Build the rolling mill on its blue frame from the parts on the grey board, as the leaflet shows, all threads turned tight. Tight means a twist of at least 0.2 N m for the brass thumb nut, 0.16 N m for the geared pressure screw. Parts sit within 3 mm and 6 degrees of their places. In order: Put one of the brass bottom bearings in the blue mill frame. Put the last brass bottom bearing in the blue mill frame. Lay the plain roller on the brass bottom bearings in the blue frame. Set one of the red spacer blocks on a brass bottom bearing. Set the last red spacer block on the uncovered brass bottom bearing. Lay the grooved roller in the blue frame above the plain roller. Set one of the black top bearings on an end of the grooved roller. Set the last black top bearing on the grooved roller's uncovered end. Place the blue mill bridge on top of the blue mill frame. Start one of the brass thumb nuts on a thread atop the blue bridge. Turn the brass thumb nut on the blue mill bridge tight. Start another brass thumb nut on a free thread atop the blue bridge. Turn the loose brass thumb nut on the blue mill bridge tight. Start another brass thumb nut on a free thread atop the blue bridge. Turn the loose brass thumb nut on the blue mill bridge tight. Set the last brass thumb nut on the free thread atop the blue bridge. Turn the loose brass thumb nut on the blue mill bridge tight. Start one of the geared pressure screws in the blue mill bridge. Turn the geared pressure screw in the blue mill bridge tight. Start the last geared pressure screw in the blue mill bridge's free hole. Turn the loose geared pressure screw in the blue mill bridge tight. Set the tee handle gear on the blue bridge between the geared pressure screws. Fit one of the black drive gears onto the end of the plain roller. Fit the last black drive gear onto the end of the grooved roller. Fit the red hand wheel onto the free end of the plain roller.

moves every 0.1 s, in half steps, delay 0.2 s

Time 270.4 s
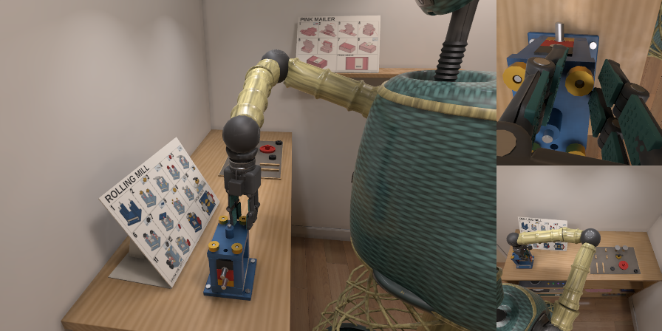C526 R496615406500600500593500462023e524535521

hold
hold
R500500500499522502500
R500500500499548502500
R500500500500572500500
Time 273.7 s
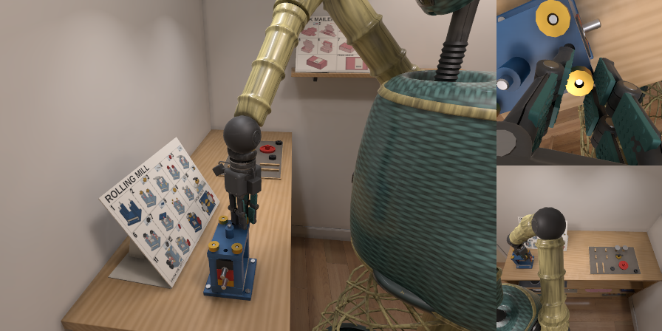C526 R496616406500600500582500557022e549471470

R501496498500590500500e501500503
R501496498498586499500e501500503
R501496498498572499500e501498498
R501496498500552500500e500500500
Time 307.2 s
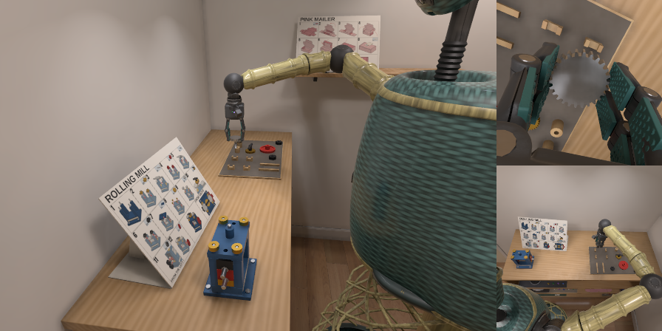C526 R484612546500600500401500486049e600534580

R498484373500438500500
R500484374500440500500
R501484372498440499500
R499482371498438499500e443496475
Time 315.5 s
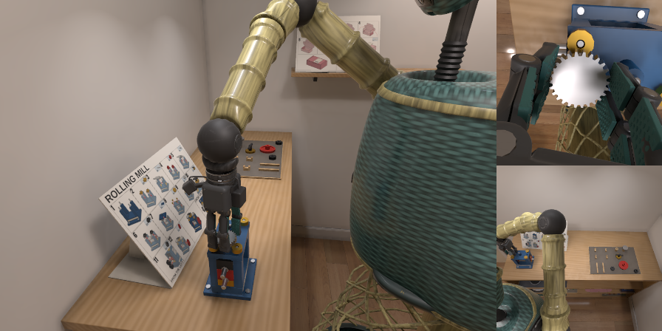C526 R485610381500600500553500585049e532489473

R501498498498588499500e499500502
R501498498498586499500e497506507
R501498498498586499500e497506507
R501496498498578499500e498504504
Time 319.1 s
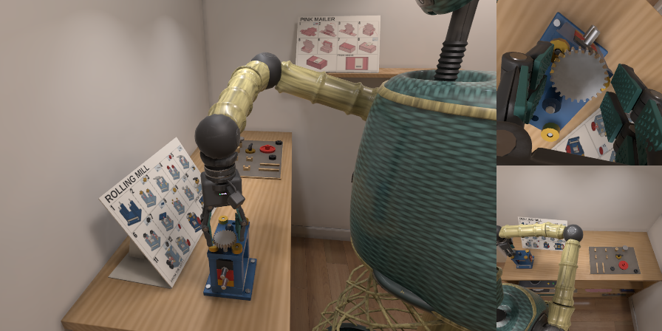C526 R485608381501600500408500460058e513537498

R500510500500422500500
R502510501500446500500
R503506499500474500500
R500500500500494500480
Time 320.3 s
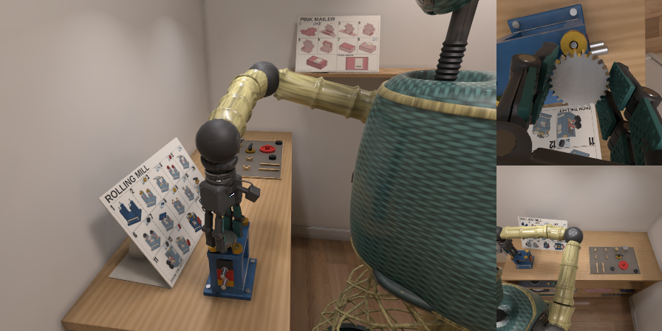C526 R485610381501600500426500433049e512541498

R500500500502602501500
R500500500500604500500
R500500500500604500500
R500500500501604498500e507468490
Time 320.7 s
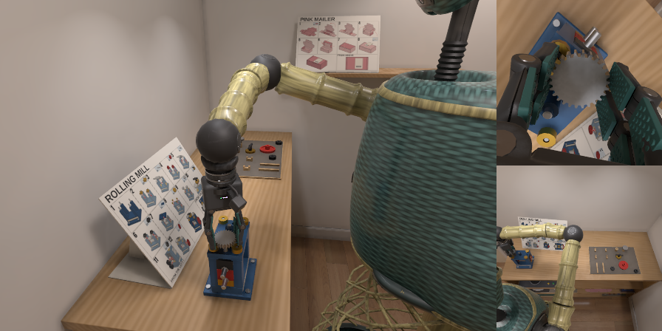C526 R485610381500600499400500505049e514535497

R501500498501604498500
R501500498501604498500
R501500498501604498500
R501500498501604498500
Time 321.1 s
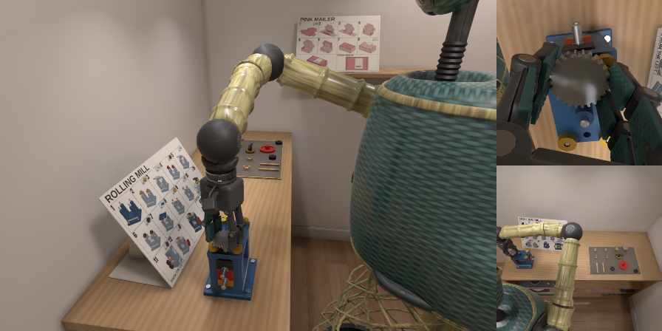C526 R485610381500600500434500575049e516526495

R501498498501604498500e511462485
R501498498501604498500
R501498498500604500500
R501498498500604500500
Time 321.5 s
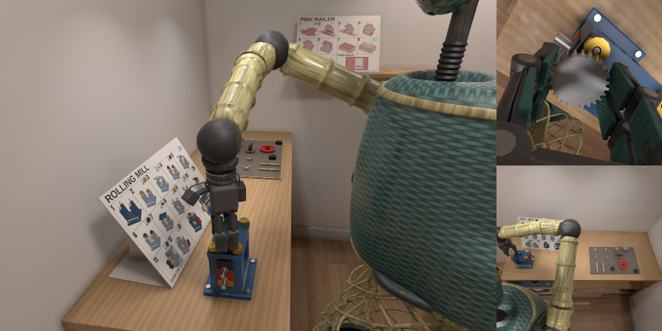C526 R485610381500600500507500600049e519517491

R501498498500604500500
R501498498500602500500
R501498498500604500500
R501498498500604500500
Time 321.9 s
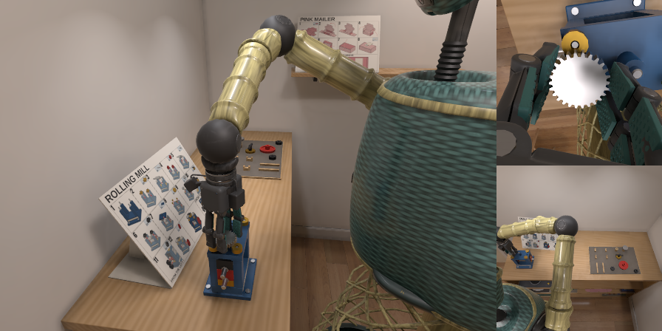C526 R485610381500600500569500572049e523506486

R501498498500604500500
R501498498500596500500
R501498498500574500500
R501498498500550500500
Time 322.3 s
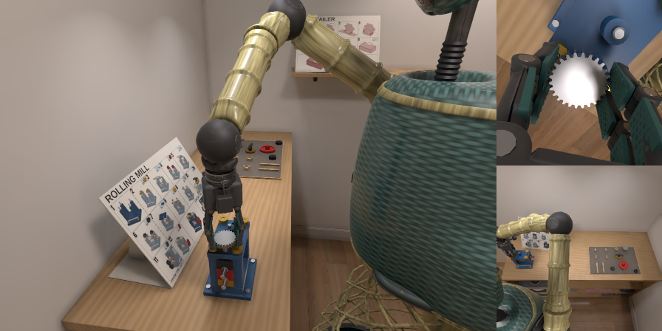C526 R485610381500600500600500503049e528495478

R501498498500524500500
hold
hold
R501498498500500500510
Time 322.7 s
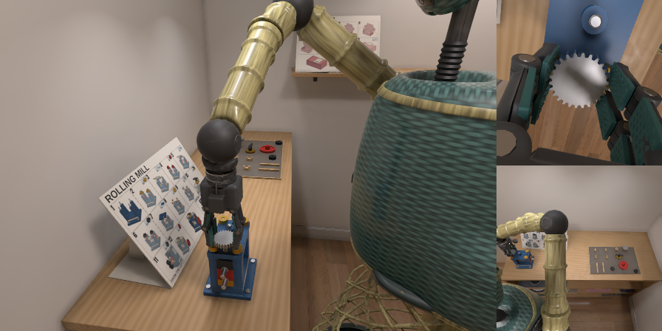C526 R485610381500600500598500480049e531491475

R501498498500500500509
hold
hold
R500498500500490500500
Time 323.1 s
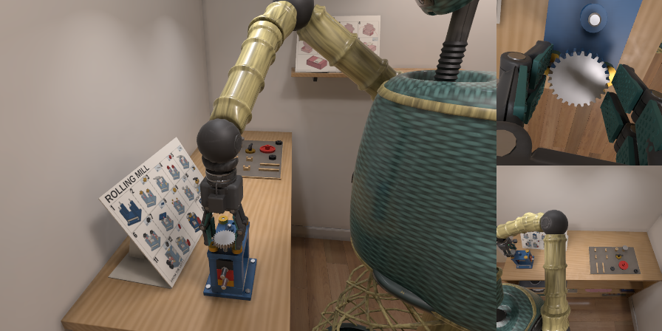C526 R485610381500600500598500480058e531491475

R500494500500468500500
R500490500500442500500
R499490502502412501500
R499492502502394501500
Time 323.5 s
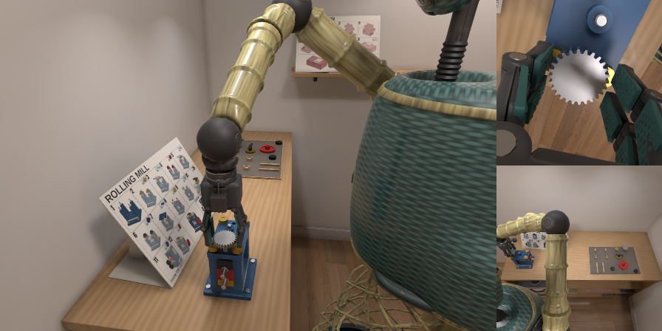C526 R485609381500600500599500513058e529494478

R500496500500392500500
R500500500500392500500
R500502500500392500500
R500500500500392500500
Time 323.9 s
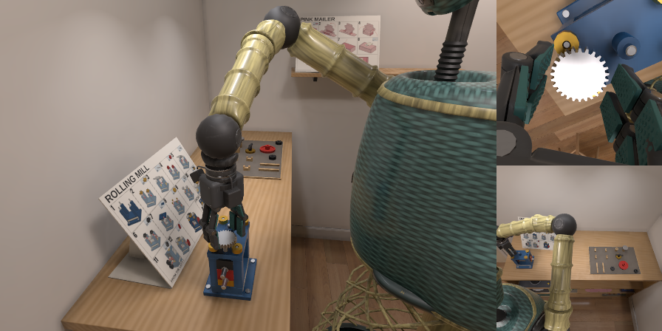C526 R485608381500600500557500582058e523506487

R500500500500394500500
R500502500500394500500
R500502500500394500500
R500500500500396500500
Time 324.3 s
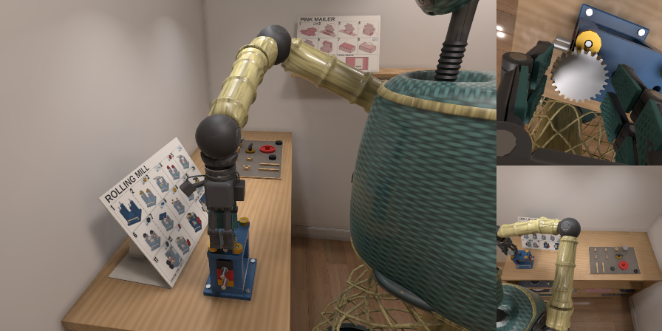C526 R485608381501600500480500598058e518518493

R500500500500398500500
R501500498500398500500
R501500498500396500500
R500500500500398500500
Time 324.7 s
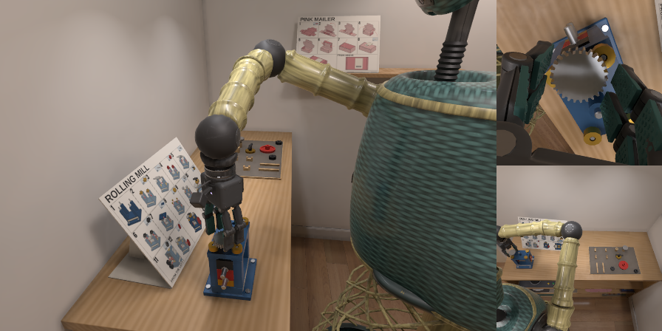C526 R485608381501600500422501562058e516528496

R500500500499398502500
R502500501500398500500
R502502501500398500500
R500504500500398500500
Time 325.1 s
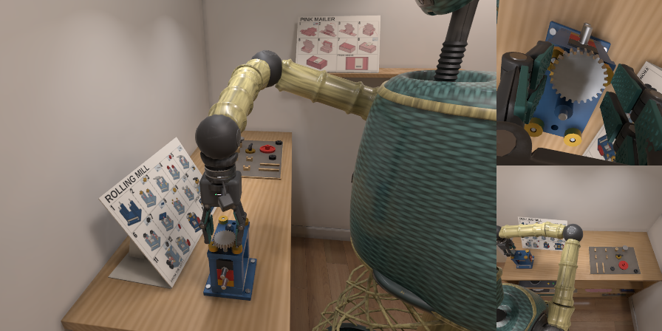C526 R485608381501600500402501479058e514535497

R500508500500400500500e492538503
R500510500500416500500e493532501
R500510500500438500500e495524502
R500506500500466500500
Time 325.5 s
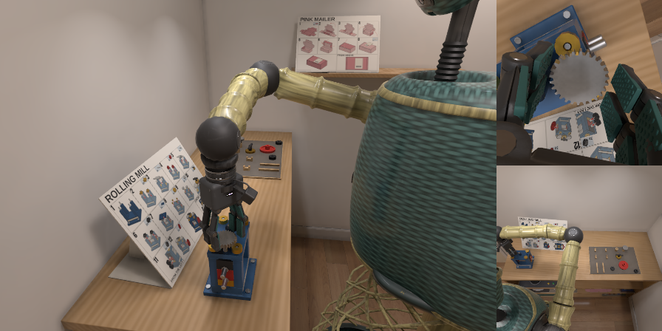C526 R485609381501600500433500426058e512543498

R497504501500490500480
hold
hold
hold
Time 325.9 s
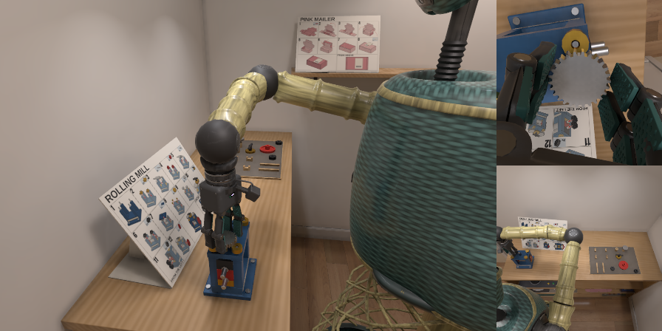C526 R485610381501600500445500417049e512545498

R503500499500504500500
R503500499500522500500
R501500498500544500500
R501500498500572500500
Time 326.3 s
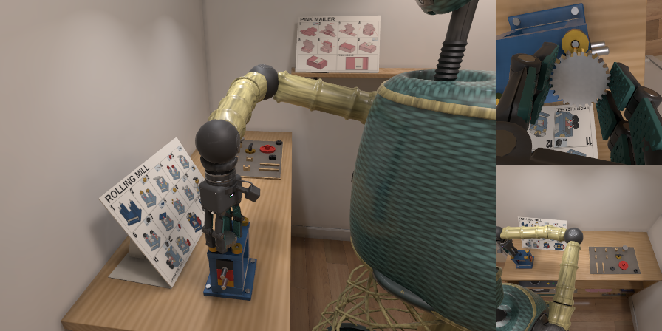C526 R485610381501600500439500421049e512544498

R501500498500594500500
R501500498500602500500
R501500498500602500500
R501500498500604500500e506472492
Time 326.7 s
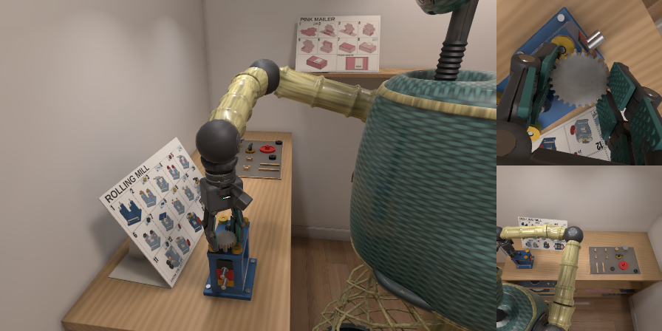C526 R485610381501600500401501483049e513538498

R501500498500604500500
R499498497500602500500
R499498497500602500500
R499498497500602500500
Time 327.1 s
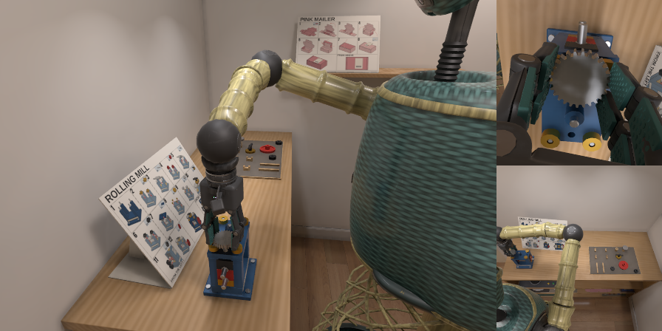C526 R485610381500600500413500550049e515531496

R499498497501604498500
R499498497501604498500
R499498497500602500500e511462485
R498498499500602500500
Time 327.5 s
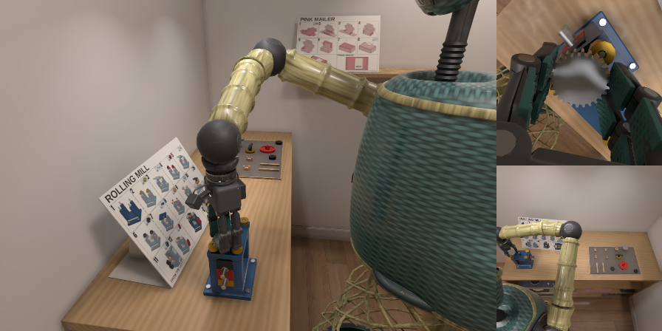C526 R485610381501600500484500599049e517522493

R498498499500604500500
R498498499502604501500
R498498499502602501500
R498498499502602501500
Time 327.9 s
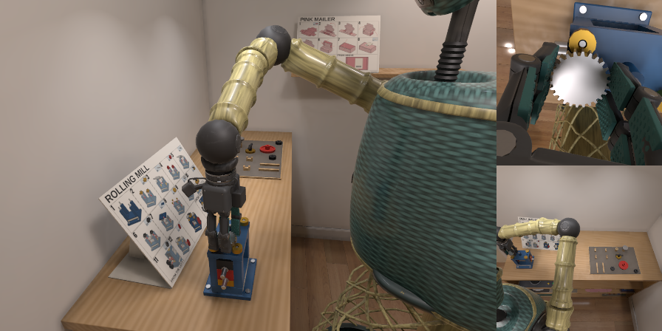C526 R485610381501600499550500586049e520513490

R500498500502602501500
R500498500502602501500
R500498500503600499500
R500498500503582499500
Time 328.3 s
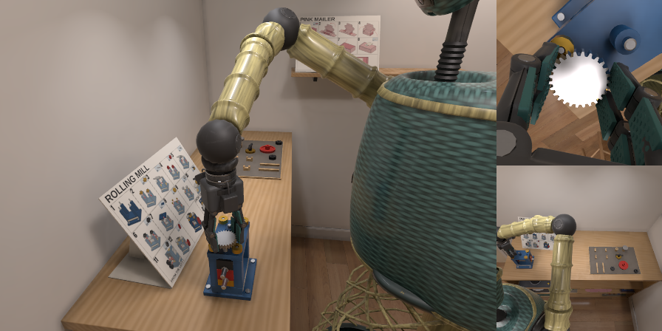C526 R485611381500600499596500526049e525501483

R500498500503558499500
R500498500501530498500
hold
R500498500501502498500
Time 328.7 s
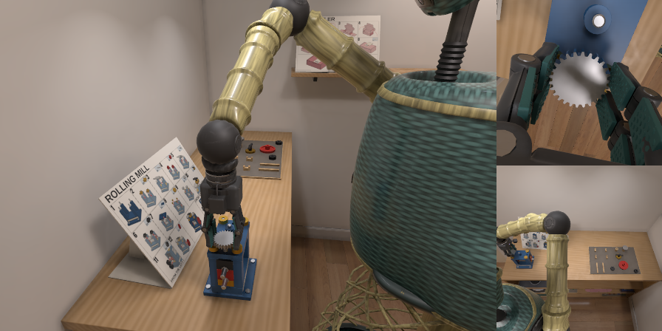C526 R485611381500600500598500480049e529494477

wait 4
R500496500
hold
R501496498
hold
hold
R501496498500500500510
R500496500500500500509
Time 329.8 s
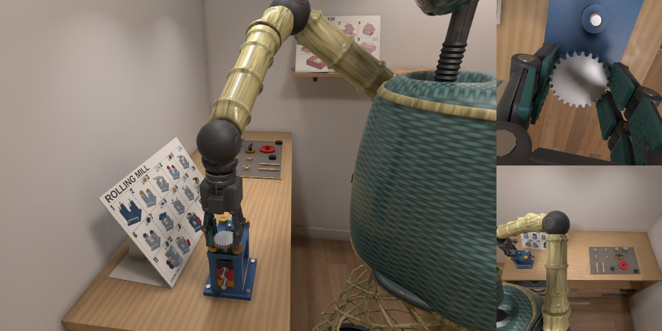C526 R485611381500600500598500480049e529494477

hold
hold
R500498500501486498500
R501494498501464498500
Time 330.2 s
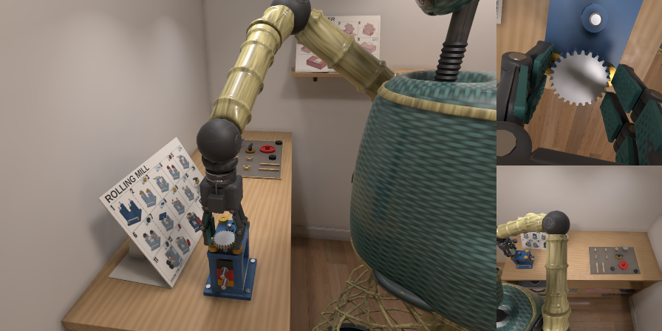C526 R485610381500600500598500480058e529493477

R502490501500436500500
R502490501499410502500
R499494502500396500500
R500498500500394500500
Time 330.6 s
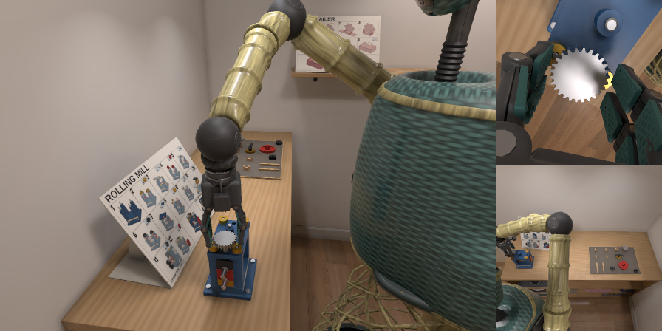C526 R485608381500600500593500536058e526500483

R500500500500392500500
R500500500500392500500
R500500500500392500500
R500500500500394500500
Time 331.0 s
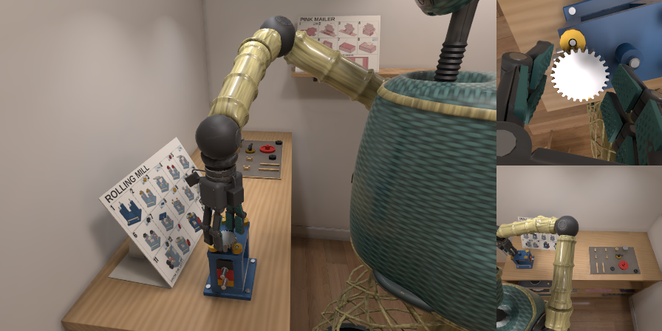C526 R485608381501600500537500593058e521512490

R500500500500396500500
R500502500500396500500
R501502498500396500500
R500500500500398500500
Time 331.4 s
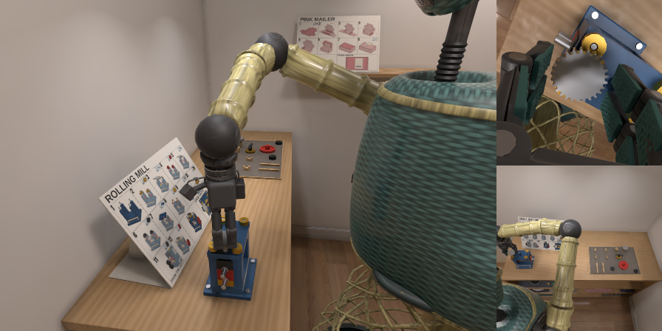C526 R485608381501600500468500595058e517523494

R500500500500396500500
R502500501500396500500
R500500500500396500500
R500500500500398500500e489542508
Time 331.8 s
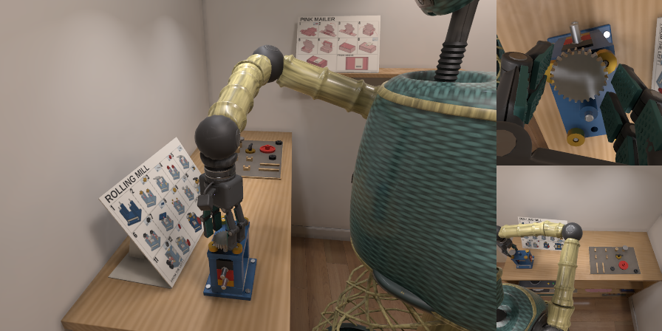C526 R485608381501600500406501535058e515532496

R500500500500398500500
R500502500500396500500
R501506498500396500500
R501508498500400500500
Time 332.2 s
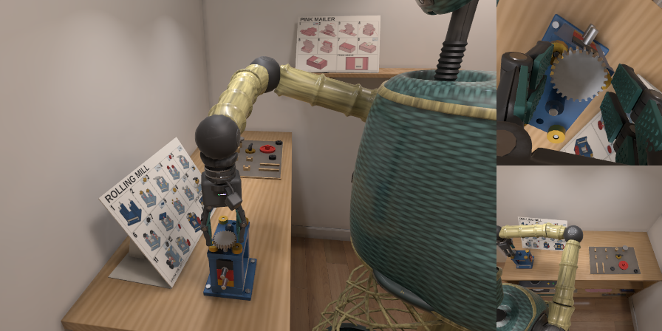C526 R485608381501600500409501457058e513540498

R500510500500416500500
R500508500500438500500
R500506500500466500500
R500504500500490500480
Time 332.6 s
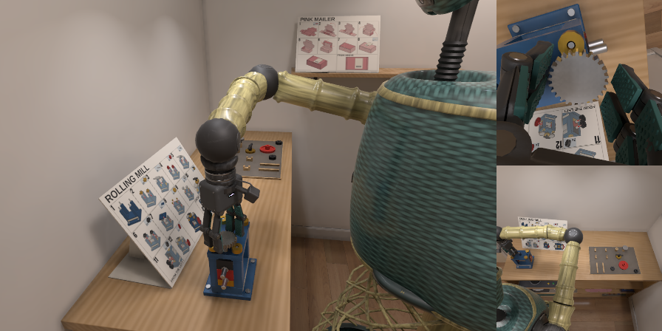C526 R485610381501600500444500417058e512545498

hold
hold
hold
R501498498500504500500
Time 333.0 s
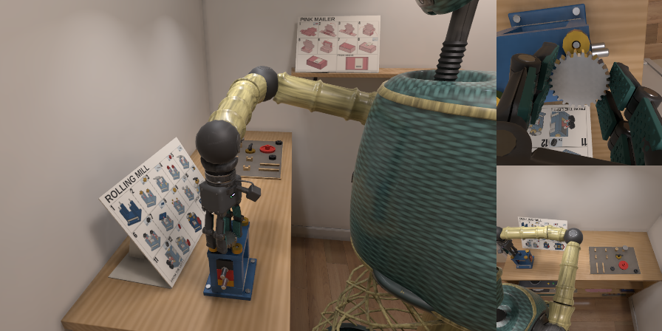C526 R485610381501600500448501415049e512546498

R501498498500522500500
R501498498500544500500
R501498498500572500500e503488499
R501498498500592500500
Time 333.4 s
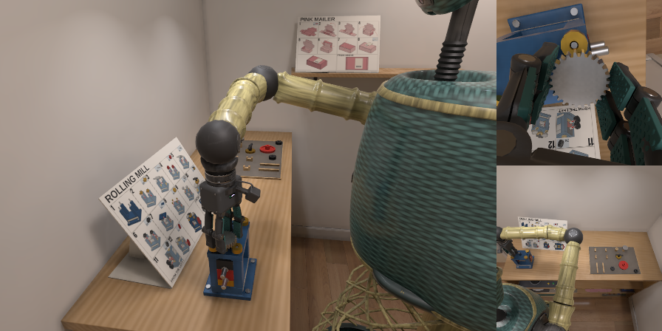C526 R485610381501600500434501425049e512544498

R501498498500600500500
R501498498500602500500
R501498498500602500500
R501498498500602500500e505472494
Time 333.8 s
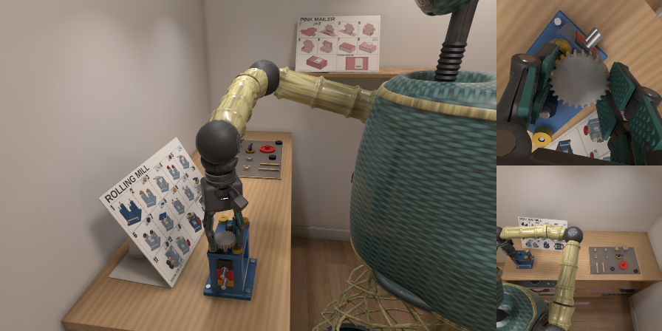C526 R485610381501600500400501499049e513539498

R501498498500602500500
R501498498500602500500
R501498498500602500500
R501498498500602500500
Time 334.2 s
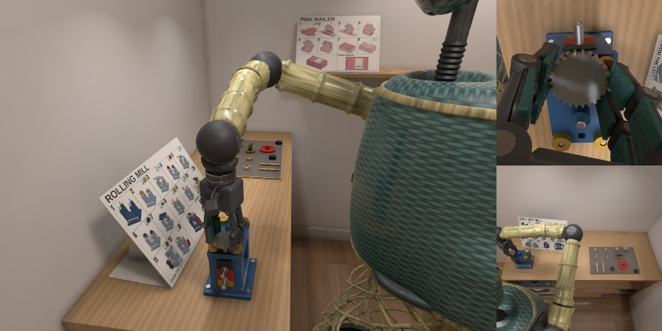C526 R485610381500600500428501569049e514532496

R501498498500602500500
R501498498500600500500
R501498498501602498500e509464485
R499498497501602498500
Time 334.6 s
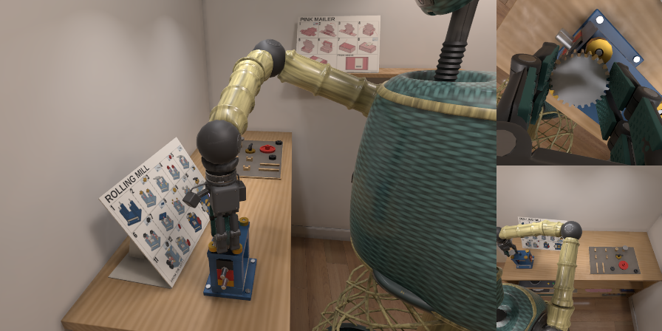C526 R485611381500600500497500600049e517523494

R501498498500602500500
R501498498500602500500
R501498498500600500500
R501498498500602500500
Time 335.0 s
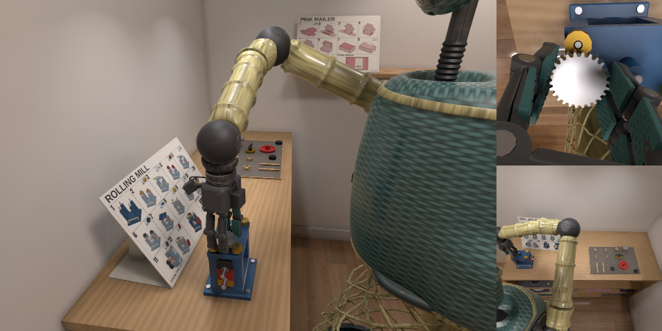C526 R485611381500600500561500579049e520514490

R501498498500604500500
R501498498500598500500
R501498498500580500500
R501496498501558498500
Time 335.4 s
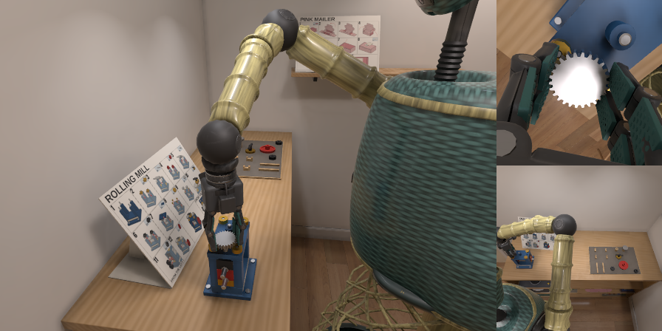C526 R485611381500600500599500515049e524502484

R499496497501534498500
hold
hold
R501498498499508502510
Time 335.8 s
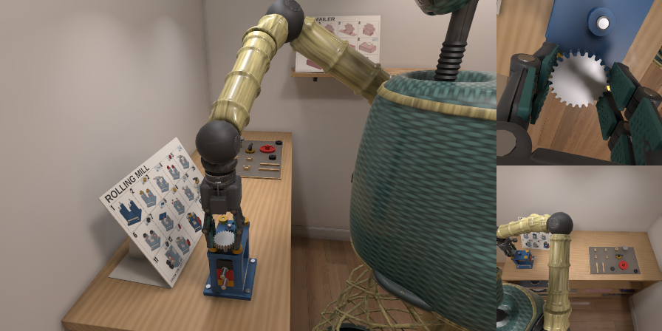C526 R485611381501600500600499491049e526499480

R501498498499508502509
R500498500
R499500502500502500500
R499500502
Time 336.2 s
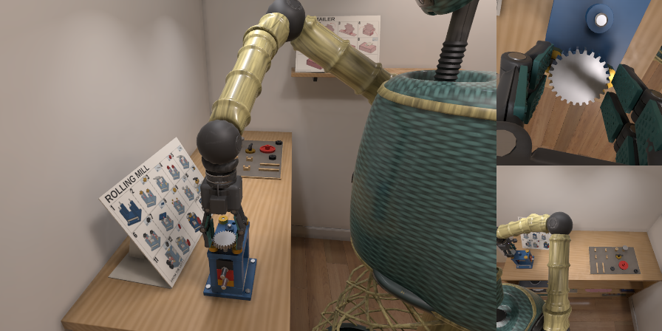C526 R485610381500600500599500488058e526498480

hold
hold
R500486500
R501472503500500500508
R501460512e512490521
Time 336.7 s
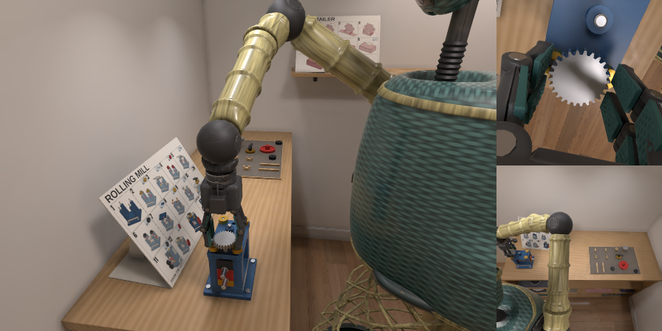C526 R485609381500600500599500488058e527497480

R501456525500498500500
R500474551500496500500
R501494578500492500500
R502506603501486498500
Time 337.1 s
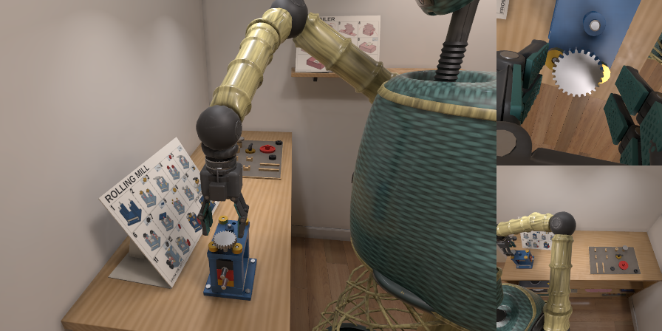C526 R485602387500600500599500489066e530495488

R501510620501480498500
R500512626500478500500
R502510627500476500500
R503510625502476501500e545526605
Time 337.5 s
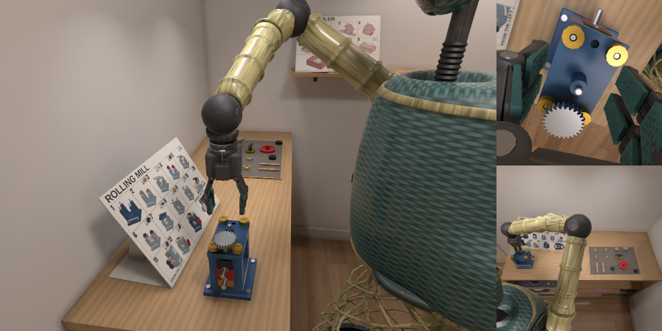C526 R485603408500600500600500501066e537497510

R503512625503478499500
R500512626501478498500
R501512624500476500500
R503510625502476501500
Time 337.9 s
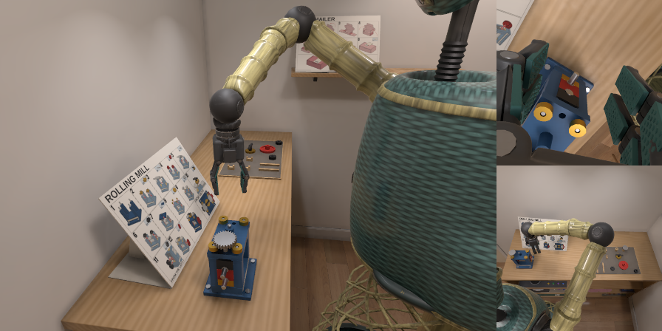C526 R485606440500600499598500521066e549504533

R502510627503478499500
R501512624503478499500e563536576
R501514624502476501500
R500512626502476501500
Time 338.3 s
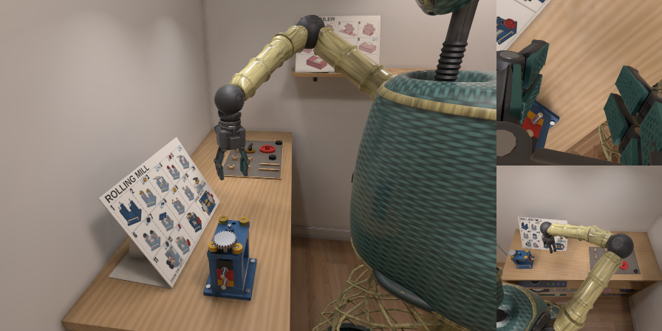C526 R486608464500600499593500536066e563511551

R501512624502478501500
R501514624501478498500
R500514626501476498500
R500512626502476501500e564538548
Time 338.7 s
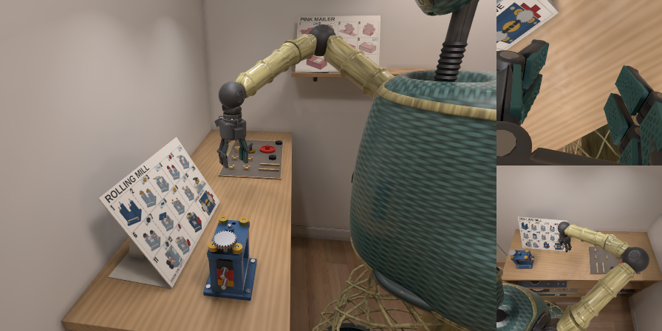C526 R486612496500600499584500554066e578518565

R503514625502478501500
R502514623502478501500
R499514623502478501500
R501514624502476501500
